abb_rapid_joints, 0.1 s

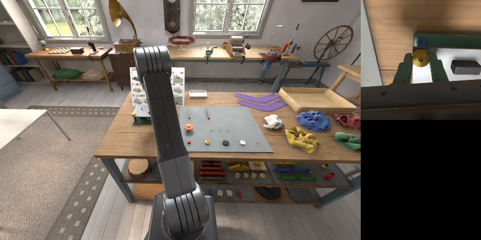R joints -21 50 66 0 63 -167, 645 153 91, 0 0 -100, -14 99 0, 27. Torso joints 430. Base. Head 3 41. Camera -83 4 679, 75 3 -66, 5 -100 0
MoveAbsJ [-20.9,50.5,66.4,-0.2,62.9,-167.2], vmax, fine, tool0;
g_MoveTo 26.8;
Set_torso [430.0];
Set_base [0.0,0.0,0.0];
Set_head [2.6,41.3];

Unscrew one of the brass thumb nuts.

MoveAbsJ [-20.9,50.6,66.1,0.0,63.6,-167.3], vmax, fine, tool0;
g_MoveTo 41.8;
Set_base [0.0,-0.1,0.0];
Set_head [2.5,41.3];
